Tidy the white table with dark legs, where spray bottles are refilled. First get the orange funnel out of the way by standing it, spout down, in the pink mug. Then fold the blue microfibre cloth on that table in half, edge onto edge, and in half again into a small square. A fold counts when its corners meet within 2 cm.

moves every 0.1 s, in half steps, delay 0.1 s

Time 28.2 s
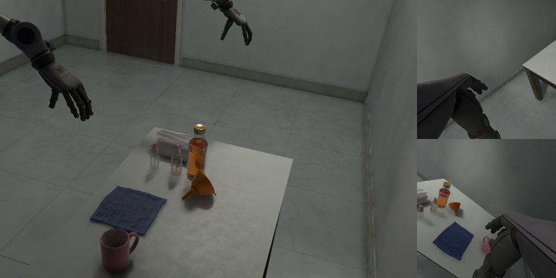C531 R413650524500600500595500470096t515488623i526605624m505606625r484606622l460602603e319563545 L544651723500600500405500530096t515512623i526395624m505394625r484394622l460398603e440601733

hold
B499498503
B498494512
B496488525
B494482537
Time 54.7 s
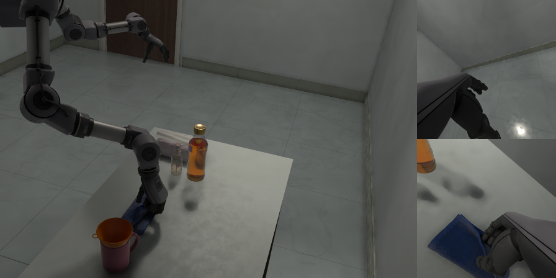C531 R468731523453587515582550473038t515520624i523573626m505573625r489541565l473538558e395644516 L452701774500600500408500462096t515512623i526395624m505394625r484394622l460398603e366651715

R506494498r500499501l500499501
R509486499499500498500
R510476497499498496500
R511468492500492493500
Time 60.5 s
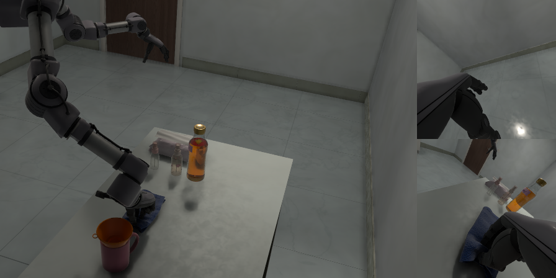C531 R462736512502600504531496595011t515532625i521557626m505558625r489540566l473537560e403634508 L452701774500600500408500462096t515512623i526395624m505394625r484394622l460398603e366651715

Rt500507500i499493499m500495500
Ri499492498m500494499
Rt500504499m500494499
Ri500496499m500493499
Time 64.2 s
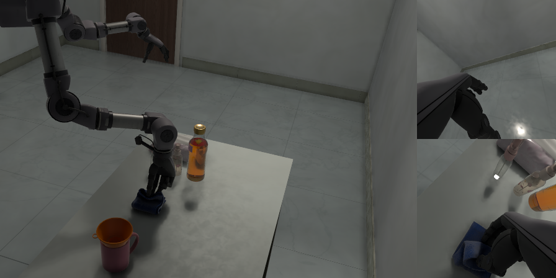C531 R471731539477574437526567569039t515520624i523572626m505573625r489541564l473537559e402658544 L452701774500600500408500462096t515512623i526395624m505394625r484394622l460398603e366651715

R501494504r500499502l500500501
R501484509502502499500t500501500
R503474510506502498500m500499500
R511460509510500497500
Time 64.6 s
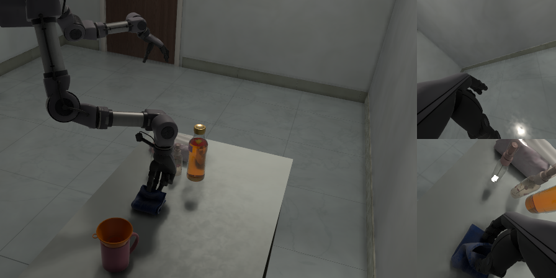C531 R472728541477576439528565570041t515519624i523575626m505575626r489540566l473537560e402658542 L452701774500600500408500462096t515512623i526395624m505394625r484394622l460398603e366651715

R524446505510500497500
R545446484506500498500
R567450464
R575452453502502499500
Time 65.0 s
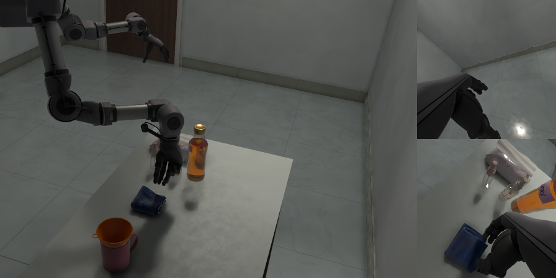C531 R481716538478579443528561574041t515519624i523575626m505574625r489540566l473537560e409653536 L452701774500600500408500462096t515512623i526395624m505394625r484394622l460398603e366651715

R570456454
R553466464500500500500
R535478477
R516490491
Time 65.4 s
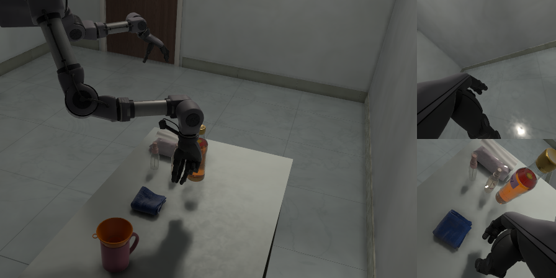C531 R493709530478579443529561574041t515519624i523575626m505574625r489540566l473537560e420648534 L452701774500600500408500462096t515512623i526395624m505394625r484394622l460398603e366651715

hold
R500500500
hold
R500504500
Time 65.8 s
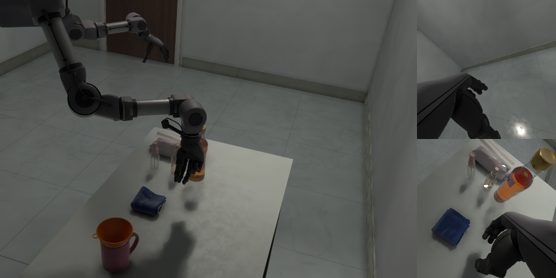C531 R494708530478579443529561574041t515519624i523575626m505574625r489540566l473537560e421647534 L452701774500600500408500462096t515512623i526395624m505394625r484394622l460398603e366651715

R493516497508500497500
R486530495517502493500
R483542490523502491500
R480552490529502489500
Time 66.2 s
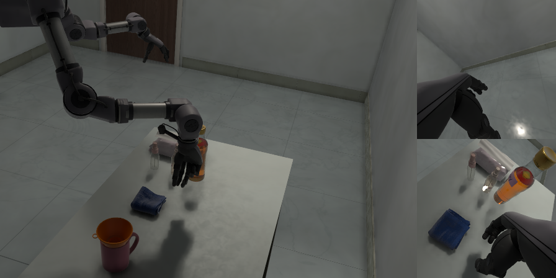C531 R492714529481586452532551580041t515519624i523575626m505574625r489540566l473537560e417646529 L452701774500600500407500462096t515512623i526395624m505394625r484394622l460398603e366651715

R480556492531502488500
R479556491531502488500
R480554492525502490500
R485544496517500493500
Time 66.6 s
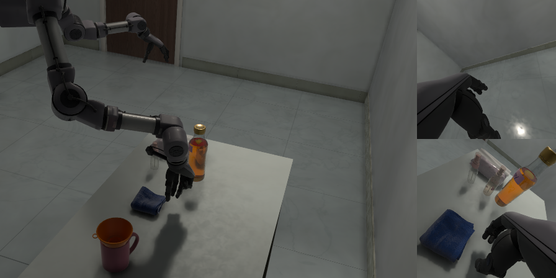C531 R488727528488595472537531588041t515519624i523575626m505574625r489540566l473537560e412644523 L452701773500600500408500462096t515512623i526395624m505394625r484394622l460398603e366651715

R491532501509500496500
R497520502
hold
R500502500
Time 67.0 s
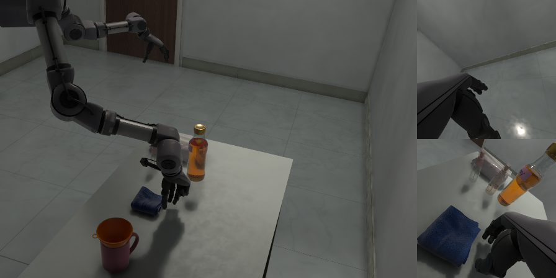C531 R486732529490597476537526589041t515519624i523575626m505574625r489540566l473537560e412645524 L452701774500600500408500462096t515512623i526395624m505394625r484394622l460398603e366651715

hold
hold
R495500504
R490500507
R487500509
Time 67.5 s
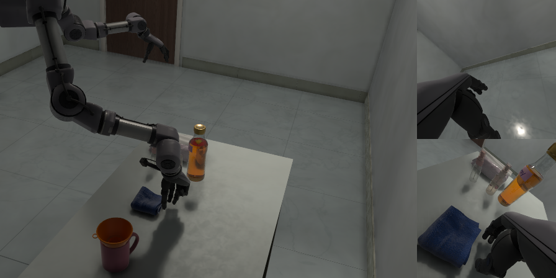C531 R485732529490596476537526589041t515519624i523575626m505574625r489540566l473537560e411645524 L452701774500600500408500462096t515512623i526395624m505394625r484394622l460398603e366651715

R487500509
R489500508
R490500507
R494500505
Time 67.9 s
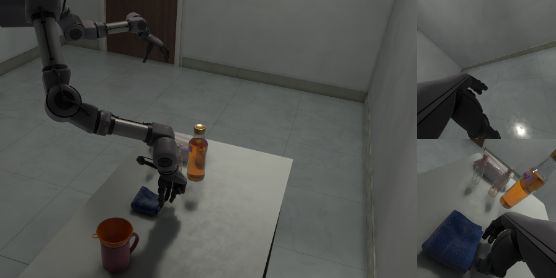C531 R483732531490596476537526589041t515519624i523575626m505574625r489540566l473537560e408646523 L452701774500600500408500462096t515512623i526395624m505394625r484394622l460398603e366651715

R495498504
hold
hold
hold
hold
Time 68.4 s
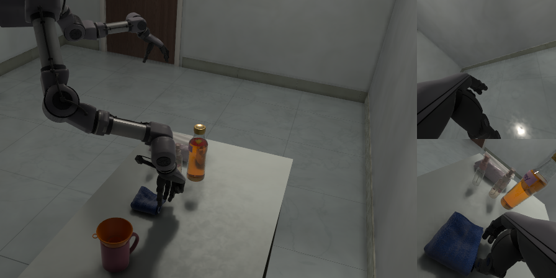C531 R482732532490596476537526589041t515519624i523575626m505574625r489540566l473537560e407646522 L452701774500600500408500462096t515512623i526395624m505394625r484394622l460398603e366651715

R500504500503500500500
R500506503
R503504500
R507502500
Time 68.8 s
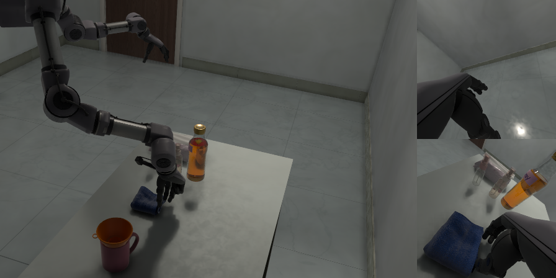C531 R482733532490597477537525589041t515519624i523575626m505574625r489540566l473537560e408646523 L452701774500600500408500462096t515512623i526395624m505394625r484394622l460398603e366651715

R515500497
R521496492
R525484490498500501500
R525472487494500502500
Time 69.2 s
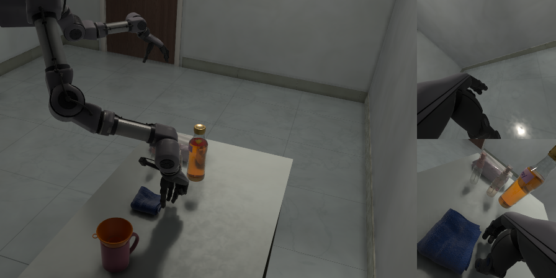C531 R486731530490597476537526589041t515519624i523575626m505574625r489540566l473537560e412645524 L452701774500600500408500462096t515512623i526395624m505394625r484394622l460398603e366651715

R524456492486498505500
R520446500477498509500
R519444506473498510500
R516446508473498510500
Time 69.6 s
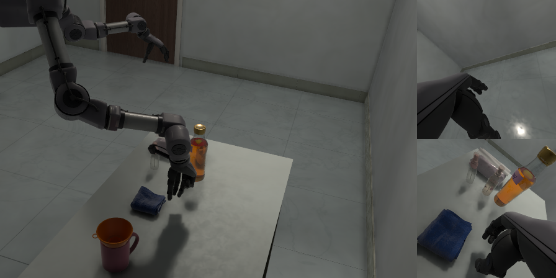C531 R491720529485591462534541585041t515519624i523575626m505574625r489540566l473537560e415645526 L452701774500600500408500462096t515512623i526395624m505394625r484394622l460398603e366651715

R515450507474498512500
R514454505475498510500
R511462505479498508500
R508474504485500506500
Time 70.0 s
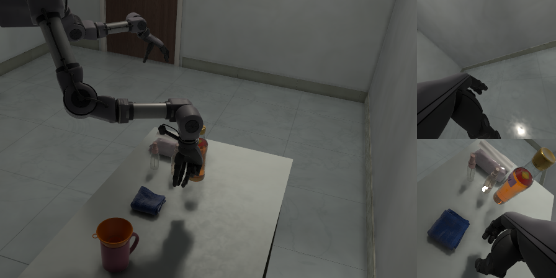C531 R494710530480582446530557576041t515519624i523575626m505574625r489540566l473537560e420647532 L452701774500600500408500462096t515512623i526395624m505394625r484394622l460398603e366651715

R504488502
hold
hold
hold
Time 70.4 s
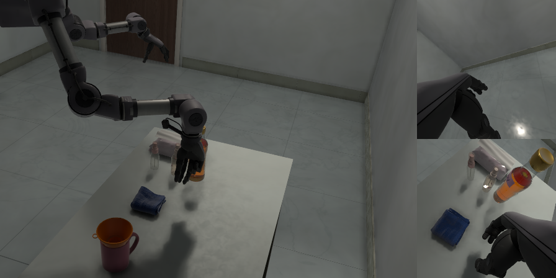C531 R494708530478580444529560574041t515519624i523575626m505574625r489540566l473537560e421647534 L452701774500600500408500462096t515512623i526395624m505394625r484394622l460398603e366651715

R500500500
hold
R497504502503496500500
R492510506508490501500
R485516511514484499500
R482520513519478499500
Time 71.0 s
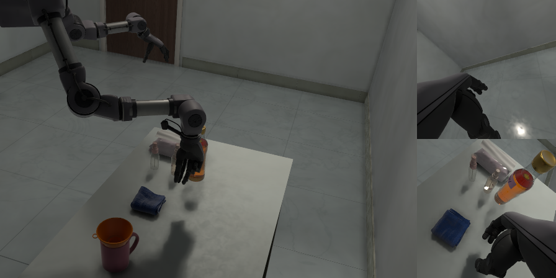C531 R493710531481582446525557578041t515519624i523575626m505574625r489540566l473537560e419647532 L452701774500600500408500462096t515512623i526395624m505394625r484394622l460398603e366651715

R481522514522474499500
R482522516522474499500
R482524516523474498500
R482522516523474498500
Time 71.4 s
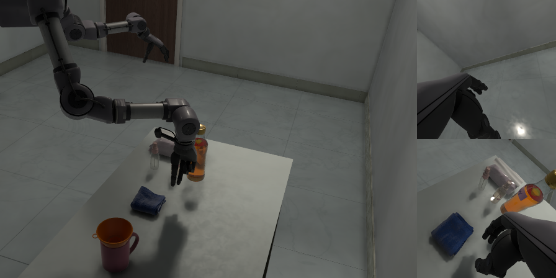C531 R489715535491590457509544590041t515519624i523575626m505574625r489540566l473537560e416646528 L452701774500600500408500462096t515512623i526395624m505394625r484394622l460398603e366651715

R481524514523474501500
R482524513522474499500
R482524516523474498500
R481524514522474499500
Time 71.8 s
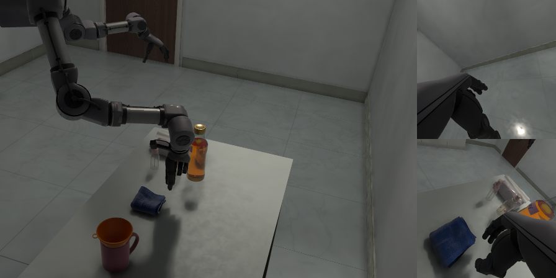C531 R485720539499596472490528596041t515519624i523575626m505574625r489540566l473537560e414646526 L452701774500600500408500462096t515512623i526395624m505394625r484394622l460398603e366651715

R482528513520476500500
R485536513518478502500
R490540510513486501500
R495540504507494500500
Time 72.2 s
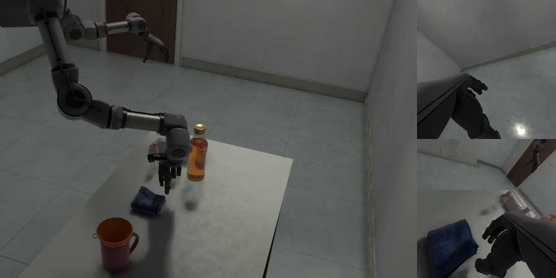C531 R482728542503599487473513595041t515519624i523575626m505574625r489540566l473537560e417647530 L452701774500600500408500462096t515512623i526395624m505394625r484394622l460398603e366651715

R498532501
R500522500
R500514500
hold
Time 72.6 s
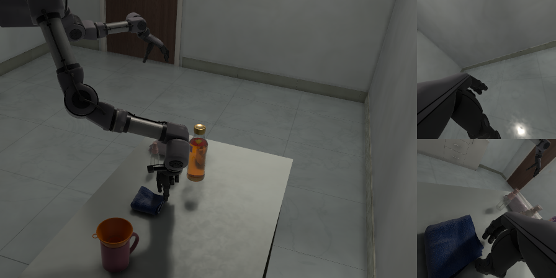C531 R482734543503599489472511595041t515519624i523575626m505574625r489540566l473537560e419648534 L452701774500600500408500462096t515512623i526395624m505394625r484394622l460398603e366651715

hold
hold
hold
R506502498503500500500t500501500i500497500m500498500
R509502496506500501500t500505500i499494500m500494500
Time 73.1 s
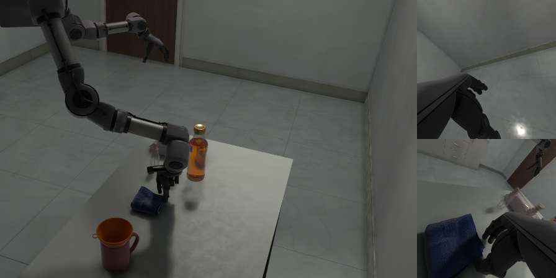C531 R482734543503599489472511595041t515519624i523575626m505574625r489540566l473537560e420648535 L452701774500600500408500462096t515512623i526395624m505394625r484394622l460398603e366651715

R508502497506500501500t500508500i499491500m500491500
Rt500511500i499490500m500490500
R498502501t500511500i499494500m500494500
R497500502t500509500i499493500m500494500
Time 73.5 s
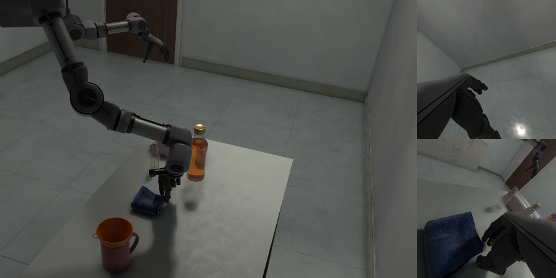C531 R483735542502600492472508596022t515528624i522564626m505564626r489540566l473537560e422647535 L452701774500600500408500462096t515512623i526395624m505394625r484394622l460398603e366651715

R496500501t500503500m500496500
R496498501i500498500m500499500
Rt501511496i499493497m500494497r500500499l500500499
R500500500t502520493i499489496m500490496r500500497l500500497
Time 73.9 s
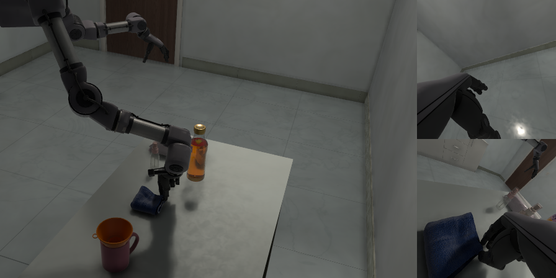C531 R482735542502600492472508596012t515533624i522560626m505560626r489540566l473537560e421647535 L452701774500600500408500462096t515512623i526395624m505394625r484394622l460398603e366651715

hold
Rt501509497i500495498m500496498r500500497
Rt500503499i500496499m500499500r500500497l500500498
Rt500499500i500497499m500501501l500500498
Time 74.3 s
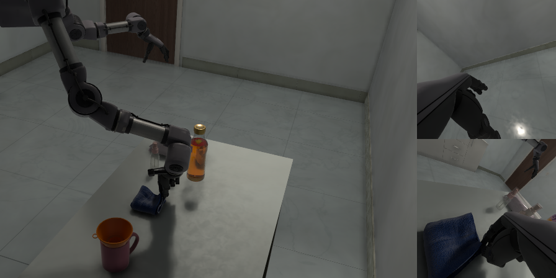C531 R482735542502600492472508596000t516545621i521555624m505552622r489540562l473537557e421647535 L452701774500600500408500462096t515512623i526395624m505394625r484394622l460398603e366651715

Rt500497502i500500501m500502502r500500497l500500498
Rt500496502r500501497l500500498
Rt500496502m500502501r500501498l500501498
Rr500501500l500501499
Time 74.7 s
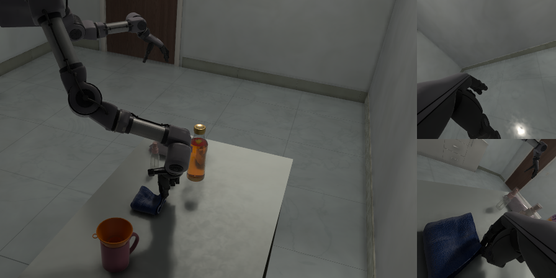C531 R482735542502600492472508596000t515542623i521554625m505554624r488541559l473537554e421647535 L452701774500600500408500462096t515512623i526395624m505394625r484394622l460398603e366651715

Rr500500502l500501501
Rt500497501i500502501m500502501
Rt500489501i501511501m500510501r500500504l500500503
Rt500481501i501515501m500518501r500499505l500499504
Rt500480500i502518500m500518500r500499505l500499504
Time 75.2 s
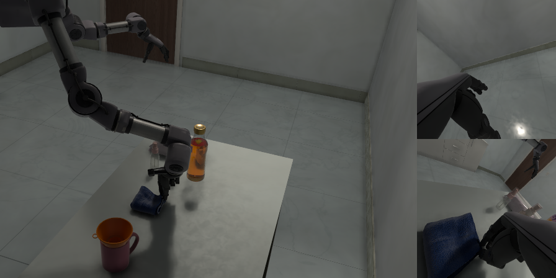C531 R482735542502600492472508596018t515531624i522563626m505564625r489541563l473538556e421647535 L452701774500600500408500462096t515512623i526395624m505394625r484394622l460398603e366651715

Ri501514500m500513500
Rl500500502
Rl500500501
hold
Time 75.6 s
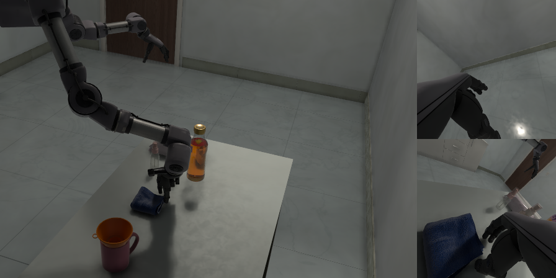C531 R482735542502600492472508596046t515517624i523577626m505577625r489540566l473538560e421647535 L452701774500600500408500462096t515512623i526395624m505394625r484394622l460398603e366651715

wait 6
R502498499
R504498499
R507490500
R508476501
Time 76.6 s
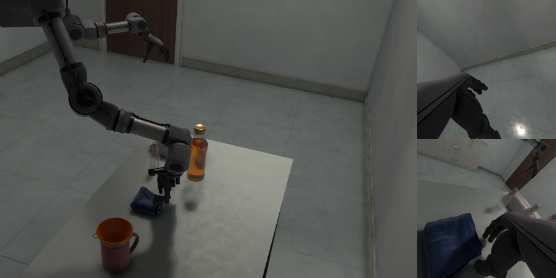C531 R483734542502600492472508596046t515517624i523577626m505577625r489540566l473538560e422647535 L452701774500600500408500462096t515512623i526395624m505394625r484394622l460398603e366651715

R513462498494506499500
R520454498484514499500
R526450498477522499500
R528456497474524499500
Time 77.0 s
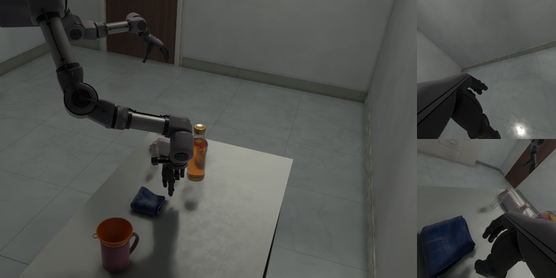C531 R487724542502598481482519597046t515517624i523577626m505577625r489540566l473538560e418646530 L452701774500600500408500462096t515512623i526395624m505394625r484394622l460398603e366651715

R528460497473524497500
R526460498473526497500
R523462498473524497500
R525464497473524497500
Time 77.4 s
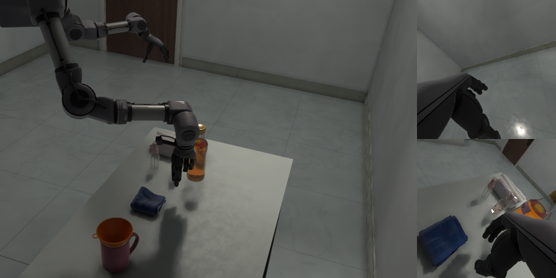C531 R493715540498592462500538592046t515517624i523577626m505577625r489540566l473538560e418647532 L452701774500600500408500462096t515512623i526395624m505394625r484394622l460398603e366651715

R523468498477520499500
R517476500484514499500
R509486499490508500500
hold
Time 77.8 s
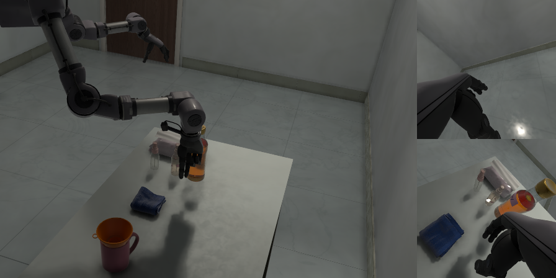C531 R496709539494587451511550586046t515517624i523577626m505577625r489540566l473538560e420648536 L452701774500600500408500462096t515512623i526395624m505394625r484394622l460398603e366651715

hold
hold
hold
hold
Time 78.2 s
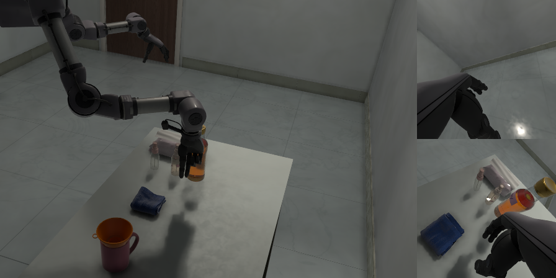C531 R496709539493587450511550586046t515517624i523577626m505577625r489540566l473538560e420648536 L452701774500600500408500462096t515512623i526395624m505394625r484394622l460398603e366651715

hold
hold
hold
hold
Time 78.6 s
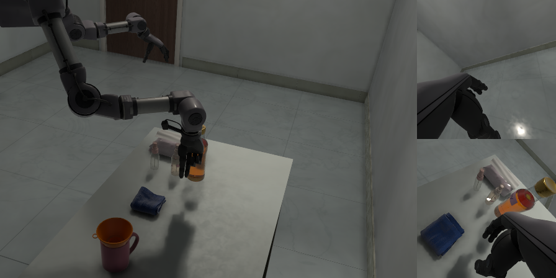C531 R496709539493587450511550586046t515517624i523577626m505577625r489540566l473538560e420648536 L452701774500600500408500462096t515512623i526395624m505394625r484394622l460398603e366651715

done
